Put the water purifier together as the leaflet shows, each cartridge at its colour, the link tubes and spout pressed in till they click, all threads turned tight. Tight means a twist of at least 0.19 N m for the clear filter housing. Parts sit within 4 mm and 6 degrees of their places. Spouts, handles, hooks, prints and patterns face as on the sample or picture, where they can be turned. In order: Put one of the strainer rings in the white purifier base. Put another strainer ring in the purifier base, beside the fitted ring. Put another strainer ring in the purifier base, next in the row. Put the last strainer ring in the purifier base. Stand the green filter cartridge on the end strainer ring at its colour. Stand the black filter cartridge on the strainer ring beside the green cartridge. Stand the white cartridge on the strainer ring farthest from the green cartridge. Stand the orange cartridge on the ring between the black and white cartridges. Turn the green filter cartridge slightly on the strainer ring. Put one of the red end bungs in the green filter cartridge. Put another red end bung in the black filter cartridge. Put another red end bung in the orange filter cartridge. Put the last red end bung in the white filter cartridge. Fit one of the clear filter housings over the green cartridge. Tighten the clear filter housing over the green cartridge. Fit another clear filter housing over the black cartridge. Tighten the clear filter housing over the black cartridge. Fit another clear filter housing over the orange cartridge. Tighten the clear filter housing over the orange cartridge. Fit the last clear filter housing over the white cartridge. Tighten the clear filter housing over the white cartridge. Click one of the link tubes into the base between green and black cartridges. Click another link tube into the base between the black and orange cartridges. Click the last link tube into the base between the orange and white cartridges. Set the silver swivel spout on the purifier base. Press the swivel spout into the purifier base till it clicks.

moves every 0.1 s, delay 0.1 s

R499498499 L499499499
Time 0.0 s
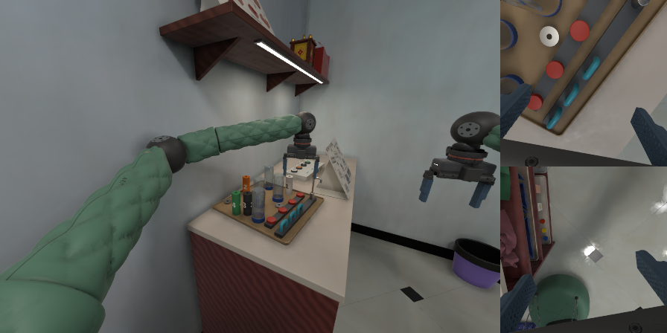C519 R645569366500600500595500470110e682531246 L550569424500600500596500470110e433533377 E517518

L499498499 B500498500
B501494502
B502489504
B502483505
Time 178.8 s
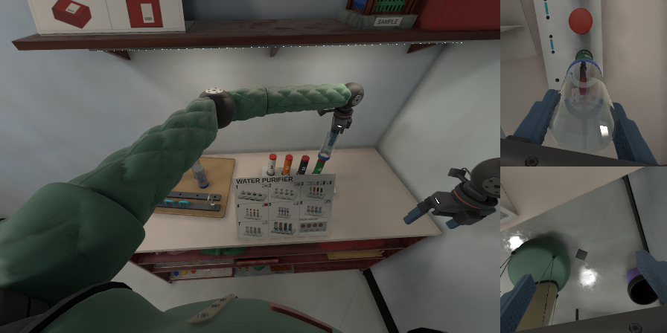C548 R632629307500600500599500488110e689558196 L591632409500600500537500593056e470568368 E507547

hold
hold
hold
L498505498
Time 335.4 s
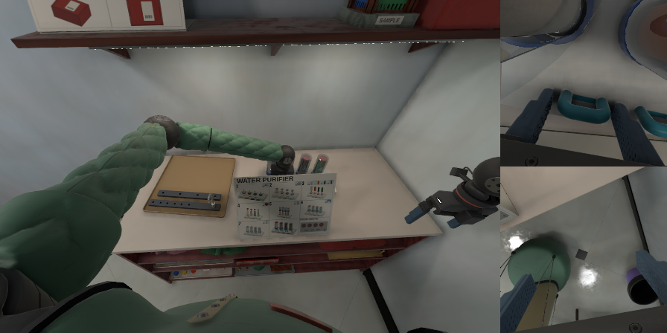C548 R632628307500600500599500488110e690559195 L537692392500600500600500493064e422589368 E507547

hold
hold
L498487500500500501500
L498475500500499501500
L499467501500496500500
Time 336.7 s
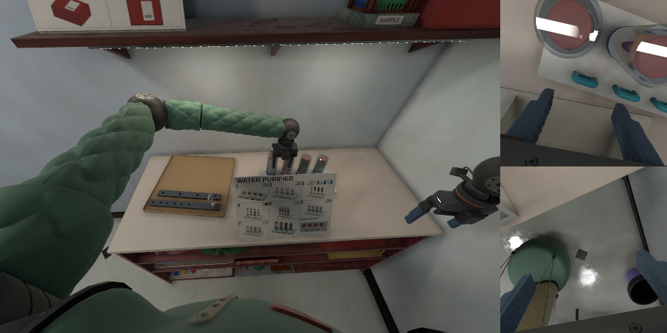C548 R632627307500600500599500488110e690559195 L535656396499600499600501503064e414568371 E507547

L467462495
L455479494e462489492
L449496492e459496489
L446504490e456500486
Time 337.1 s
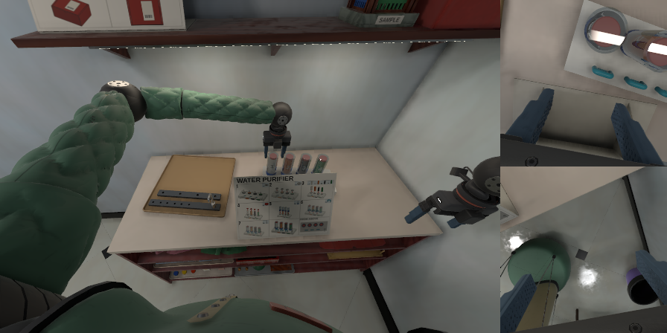C548 R632628307500600500599500488110e690559196 L520643395499600500600501502064e396562367 E507547

L446506487499501500500e457503484
L448507484e457504482
L449508482500500500500e457503480
L449508480e458503478
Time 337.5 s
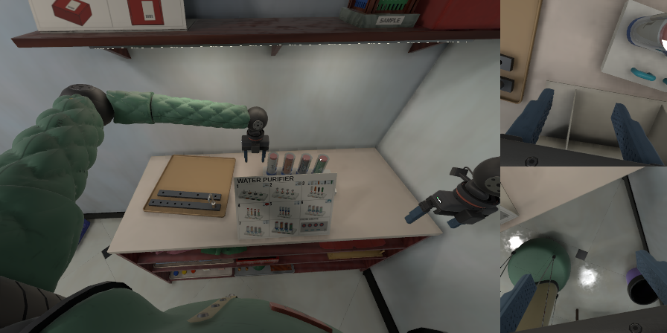C548 R633627307500600500599500488110e690559195 L498646389499600499600501501064e376563358 E507547

L449507477500500500500e459503476
L451507474e458501474
L453508472e460500473
L454507471500501500500
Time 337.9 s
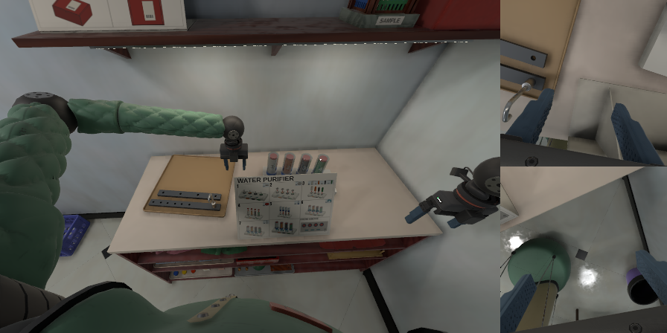C548 R633627308500600500599500488110e691558196 L477650379500600500600500501064e356563346 E507547

L456508470
L457511468
L460515469
L473520478e482507481
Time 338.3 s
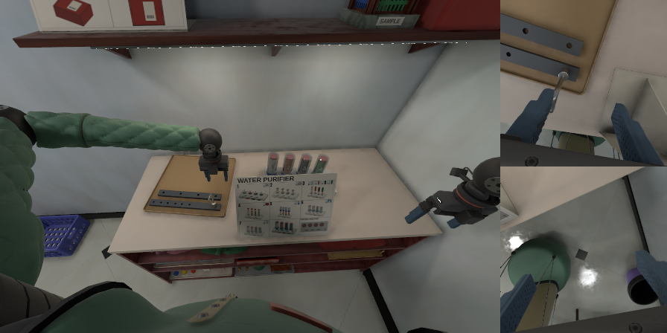C548 R633628308500600500599500488110e691559196 L459655366500600500600500500064e340565332 E507547

L484524487e493508492
L495516495e500506500
L498505499500500500500
L499500499
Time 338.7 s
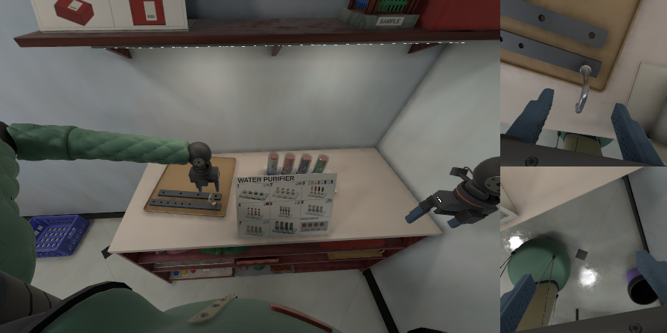C548 R634628308500600500599500488110e691559196 L453663362500600500600500500064e338567329 E507547

L499499498
hold
hold
L499501499500504500461
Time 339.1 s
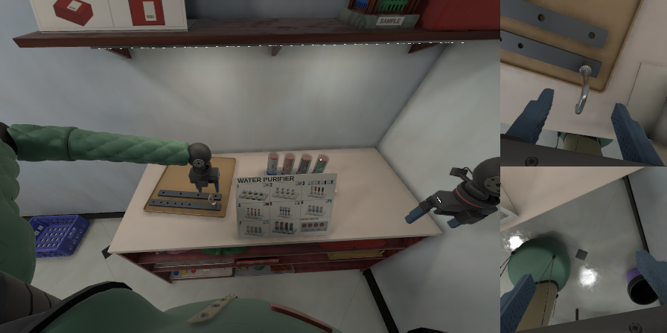C548 R633628308500600500599500488110e691559196 L453663362500600500600500500064e338567329 E507547

L499505499500508500500
L499515499500506500500
L499523499500503499500
L499528500e508512506
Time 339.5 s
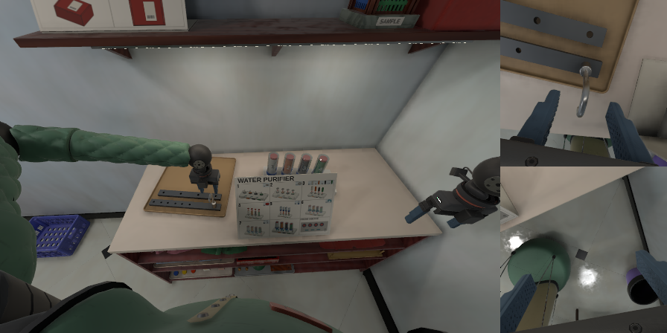C548 R633628308500600500599500488110e691559196 L453667361500600500600500493030e339570330 E507547

L499529499e509512507
L499528499e510513507
L499528499
L500524499
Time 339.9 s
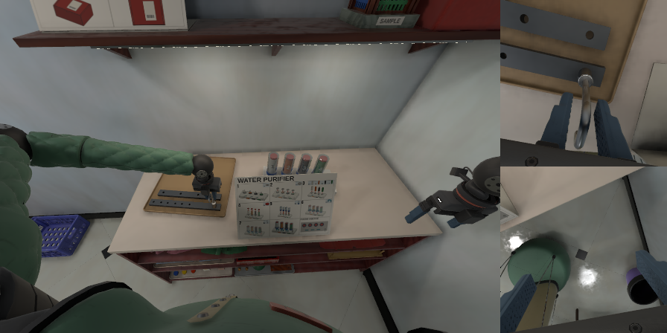C548 R633628308500600500599500488110e691559196 L453680362500600500600500492025e342574331 E507547

L499519499
L499510499
hold
hold
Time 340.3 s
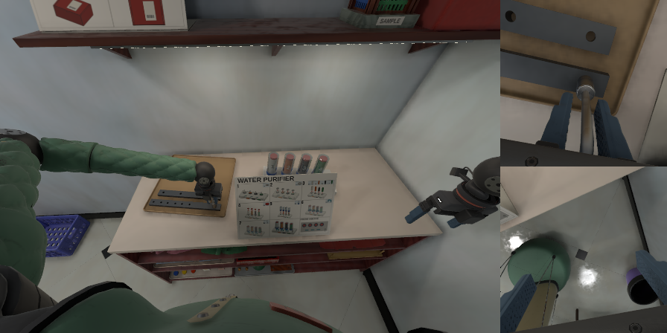C548 R633628308500600500599500488110e691559196 L453687361500600500600500492025e343577332 E507547

L498499499500500500475
hold
hold
hold
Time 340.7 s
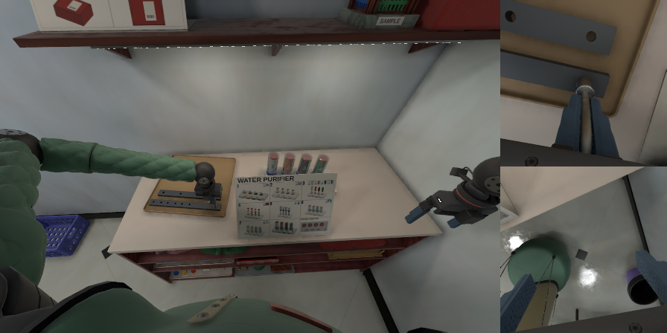C548 R633628308500600500599500488110e691559196 L453687361500600500600500492008e343577332 E507547

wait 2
L499490499
L499479500
L499466500e497485500
L500455499e496479500
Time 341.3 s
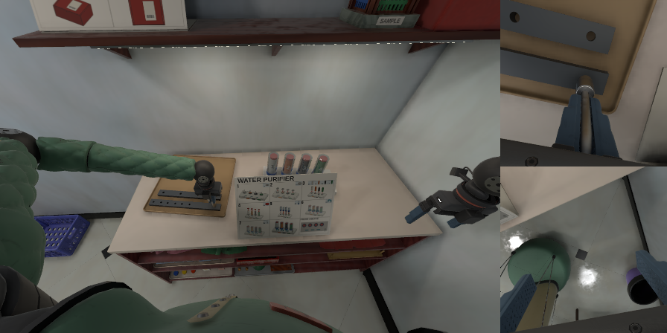C548 R633628308500600500599500488110e691559196 L453681362500600500600500492008e341574331 E507547

L504448501e498478502
L509447504e503480506
L518451509e511483514
L527457514e521484523
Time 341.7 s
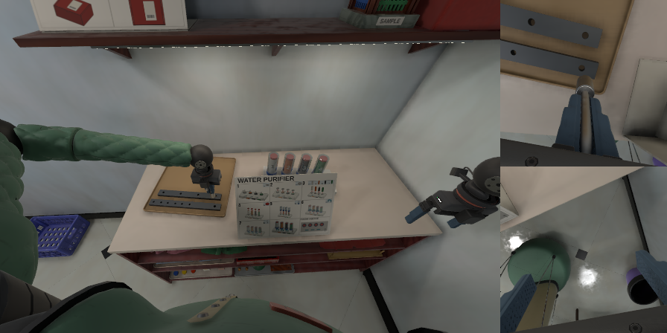C548 R633628308500600500599500488110e691559196 L456660363500600500600500492008e341565333 E507547

L535467518
L541475521
L544485522
L546491524e546500535
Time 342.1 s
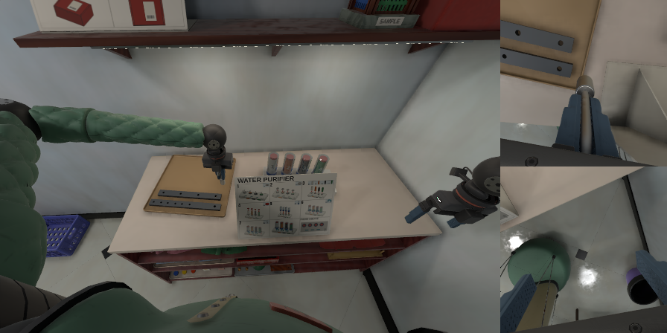C548 R633628308500600500599500488110e691559196 L472647372500600499600500492008e355561345 E507547

L547497524501499500500e549501534
L546500523e548504530
L548502522e550507528
L548504520e550509525
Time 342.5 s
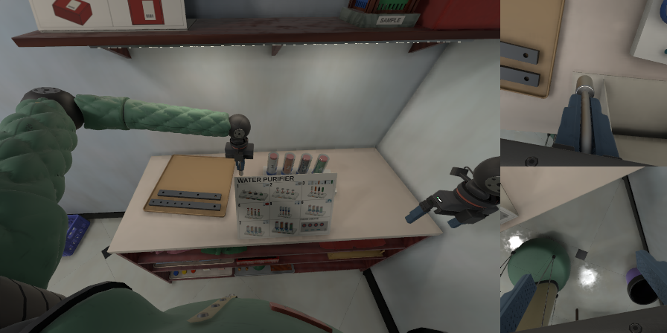C548 R633628308500600500599500488110e690559196 L493647382500600500600500493008e375562358 E507547

L549505517e552509523
L549505515e551509520
L551505512e553511518
L552504510e555510516
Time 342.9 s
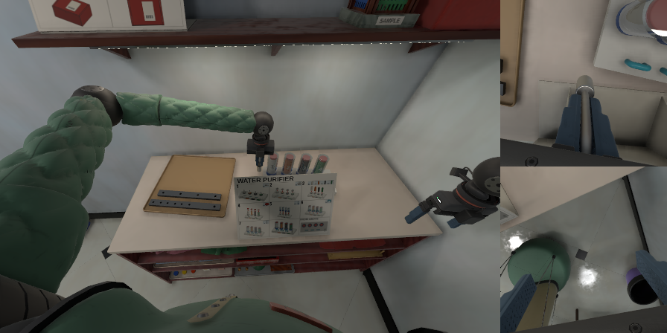C548 R633628307500600500599500488110e690559195 L514649390500600500600500493008e396566367 E507547

L552504507e557509514
L552504505e555509511
L553505502e558510509
L553504501e557510506
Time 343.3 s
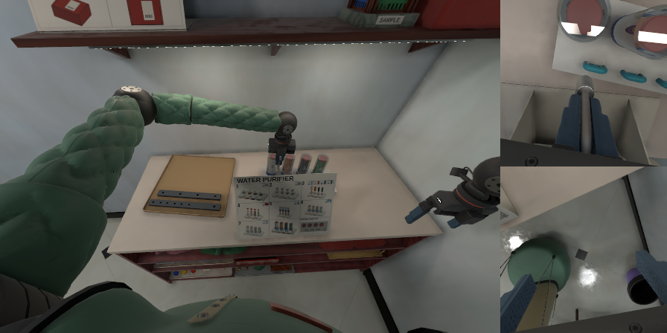C548 R632627307500600500599500488110e690559195 L537652393500600500600500493008e419568371 E507547

L552504498e556511503
L553504496500500499500e558510501
L552504495
L552504494
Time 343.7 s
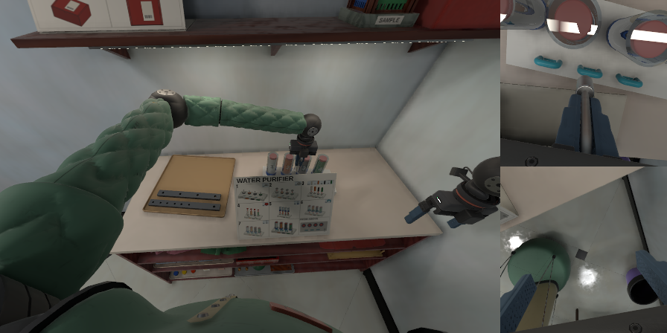C548 R632628307500600500599500488110e690559196 L560655392500600499600500493008e441572372 E507547

L552504492e558512493
L553506491e560511490
L551510491e559514487
L548515491e558517484
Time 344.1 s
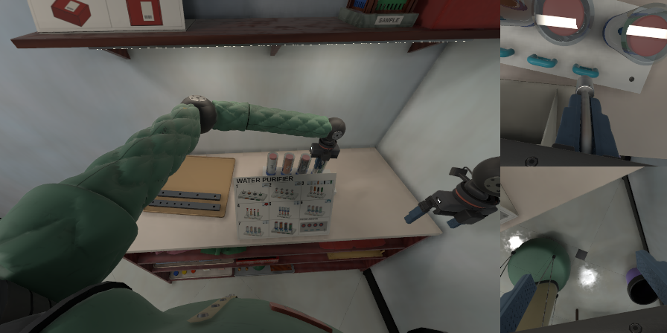C548 R632628307500600500599500488110e689559196 L583658389500600499600500493008e463576369 E507547

L544523492e555521481
L536530494501499499500e549522480
L524533495
L510528498
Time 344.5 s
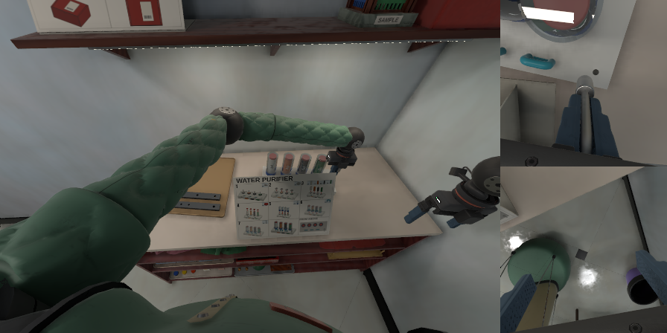C548 R631628307500600500599500488110e689558196 L601669387500600499600500494008e481583362 E507547

L501517499
L499505499
hold
hold
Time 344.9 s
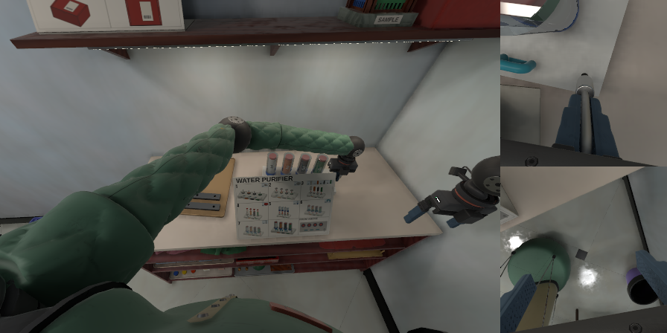C548 R631627307500600500599500488110e689558196 L603676387501600500600499494008e482587361 E507547

L499504499
L499510499500501501500
L499511499
L499507499500500500500
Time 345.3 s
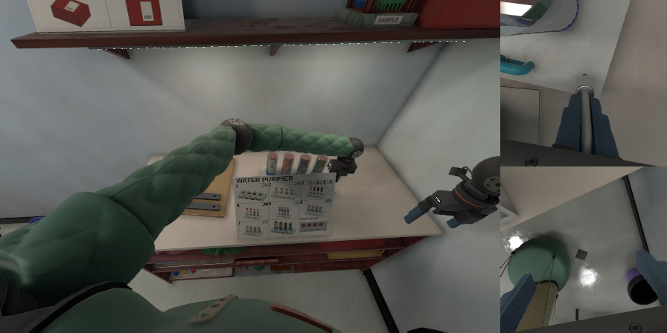C548 R631628308500600500599500488110e689558196 L603679387500600500600500493008e484589360 E507547

L498503499
hold
L498498499
hold
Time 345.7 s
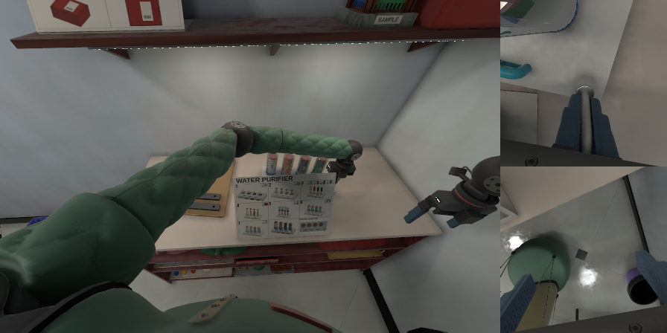C548 R631628307500600500599500488110e689558196 L603681387500600500600500493008e483590360 E507547

hold
L499501499
L499504499
L499505499
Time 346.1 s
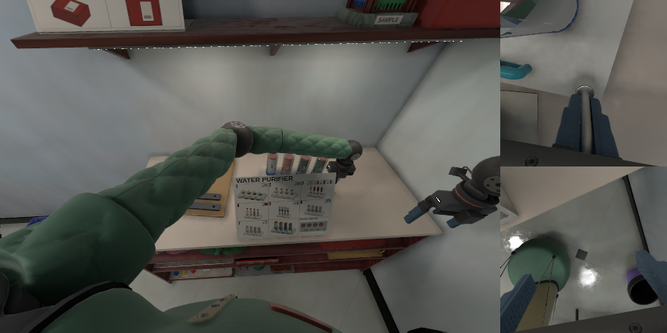C548 R631628308500600500599500488110e689558196 L603682387500600500600500493008e484590359 E507547

L498506499e512504494
L498509499
L498512499
hold
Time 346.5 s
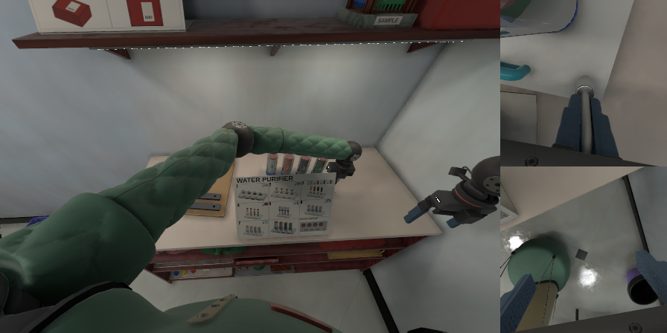C548 R632628308500600500599500488110e690558197 L604682388500600500600500493008e485590360 E507547

hold
L498505499
L498499499
L498498499
